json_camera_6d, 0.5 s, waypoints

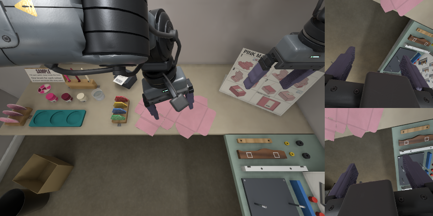R 292 -70 343, 0 47 88, 100 0 0, 94. L 30 2 366, 25 55 79, 95 -30 -9, 94. Base. Head 0 62. Camera 752, 0 -47 -88
{"right": {"position": [0.292, -0.070, 0.343], "rotation": [0.001, -0.882, 0.472, 1.000, 0.001, -0.001], "gripper": 0.094}, "left": {"position": [0.030, 0.002, 0.366], "rotation": [-0.187, -0.777, 0.601, 0.949, -0.301, -0.093], "gripper": 0.094}, "base": [0.000, 0.000, 0.000], "head": [0.001, 1.080]}

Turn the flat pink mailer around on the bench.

{"right": {"position": [0.292, -0.069, 0.343], "rotation": [0.001, -0.882, 0.471, 1.000, 0.001, -0.001], "gripper": 0.094}, "left": {"position": [0.124, -0.005, 0.384], "rotation": [-0.420, -0.390, 0.819, 0.690, -0.724, 0.009], "gripper": 0.094}, "base": [0.000, 0.000, 0.000], "head": [0.000, 1.080]}
